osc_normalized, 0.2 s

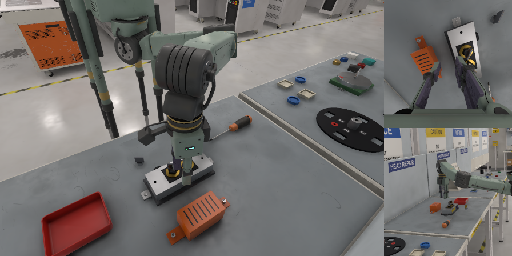R 772 -115 117, 1 0 -100, -94 34 -1, 34. Base. Camera 1000 -266 499, -60 44 -67, 56 83 4

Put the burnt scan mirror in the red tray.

[-0.213, -0.003, -0.006, -0.008, -0.001, -0.261, 0.60, 0.000, 0.000, 0.000]
